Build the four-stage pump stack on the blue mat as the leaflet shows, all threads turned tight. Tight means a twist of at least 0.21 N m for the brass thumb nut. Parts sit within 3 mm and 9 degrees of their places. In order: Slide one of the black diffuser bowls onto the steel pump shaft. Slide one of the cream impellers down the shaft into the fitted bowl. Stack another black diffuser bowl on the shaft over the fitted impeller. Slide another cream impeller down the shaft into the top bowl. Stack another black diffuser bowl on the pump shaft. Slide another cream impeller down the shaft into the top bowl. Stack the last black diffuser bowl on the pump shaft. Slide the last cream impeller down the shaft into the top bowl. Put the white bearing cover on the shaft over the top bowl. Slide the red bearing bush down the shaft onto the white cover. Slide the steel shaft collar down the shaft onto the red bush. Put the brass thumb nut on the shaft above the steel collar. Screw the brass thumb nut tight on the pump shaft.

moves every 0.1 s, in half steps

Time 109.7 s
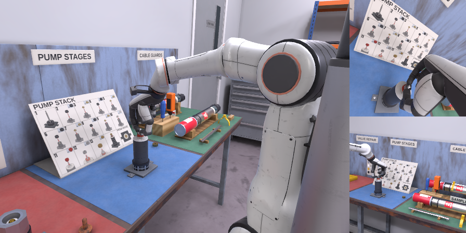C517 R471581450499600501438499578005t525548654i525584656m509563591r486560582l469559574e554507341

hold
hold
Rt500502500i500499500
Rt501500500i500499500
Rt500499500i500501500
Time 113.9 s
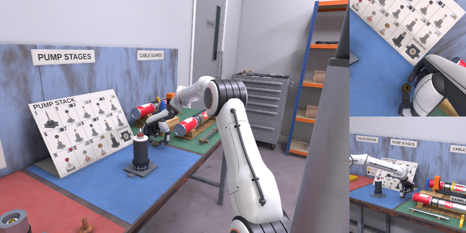C517 R480616506500600500407500536020t524538655i524596656m509562606r486557594l470555584e539531400

R498518504t500503500m499500500r499500500
R500514500m500500499
R500508500i500498500m500500501
R501504498t500505500i500495500l500500501
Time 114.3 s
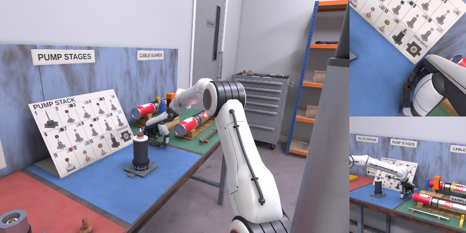C517 R480619506500600500407500537016t524540655i524593656m509561605r485557594l470555584e538532401

R501502498t500503500r501500500
Rt500503500i500495500
Rt500498500i500499500
Rt500500499i500498499m500500499r500500499l500501499
Rt501504498i501496498m500500496r500500496l501501496
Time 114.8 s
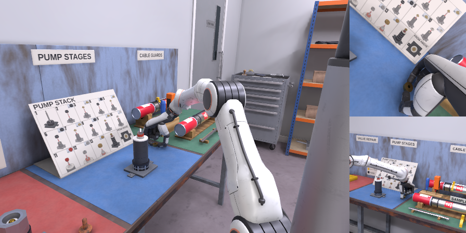C517 R480620506500600500407500537013t524542655i525590657m509561606r486557594l470555585e538532401

R501496498t501506498i501494498m500499495
R502486496i501495498m500500495r500500496l501501496
R500472494t501506498i501494498m500500495r500500496l501501496
R497454481m500500495r500500496
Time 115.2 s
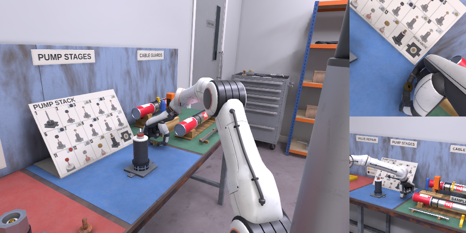C517 R480618506500600500407500537011t524543654i525589656m509561600r486557589l470557580e538531400

R494438467i501494498m500500496r499501496l500501497
R493424454m500500496r499501496l500501497
R492418442i501493498m500500496r500501496l500501497
R488418436m500500496r500501496l500501497
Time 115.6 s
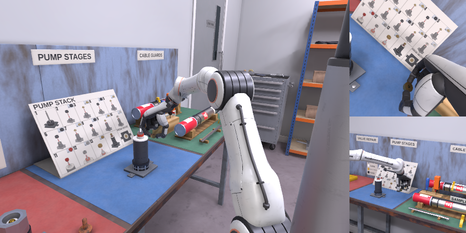C517 R479602497500600501407500537010t525543654i525589656m509561593r486558583l470558575e540523390

R489420434
R489420433498498499500t500506498m500502498r499502498l500501498
R487420432
R487426427
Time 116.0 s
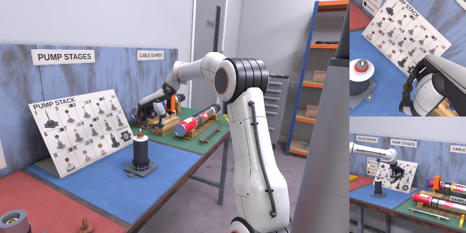C517 R476585482500600501407500537011t524543654i525588657m509563590r486559580l469559573e542515376

R488434421i501494497m500501499r500502499
R485446411
R486462409
R489478413
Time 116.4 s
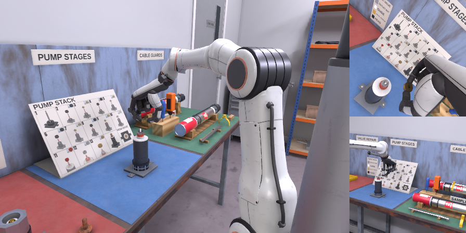C517 R473573464500600501407500537012t524543654i525588656m509564589r486561580l469559572e545509360

R491490423
R492498442
R496502464
R500502485
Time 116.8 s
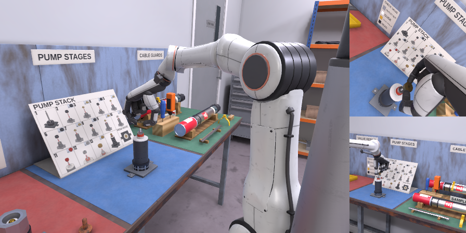C517 R471573451500600501407500537012t524543654i525588656m509564589r486561580l469559572e549507350

hold
hold
R501500498
hold
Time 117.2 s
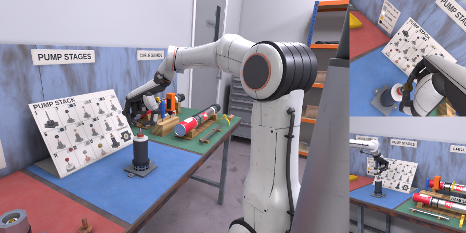C517 R471573451500600500407500536012t524543654i525588656m509564589r486561580l469559572e549507350

R501500498501500503500
R498502499
R501506498
R501510498
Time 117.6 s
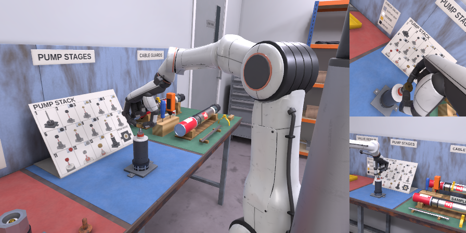C517 R471574450499600501407499536012t524543654i525588656m509564589r486561580l469559572e549507350

R500510500
R500510500
R503508499
R503506499502502501500
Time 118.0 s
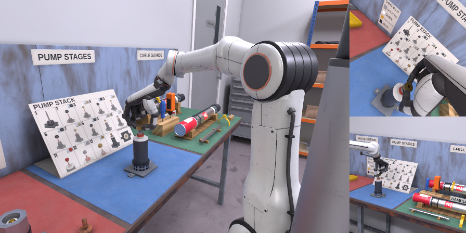C517 R471576450499600501407499536012t524543654i525588656m509564589r486561580l469559572e549507350

R503502499502516501500
R501498498500530500500
R501498498500538500500
R503498497500538500500
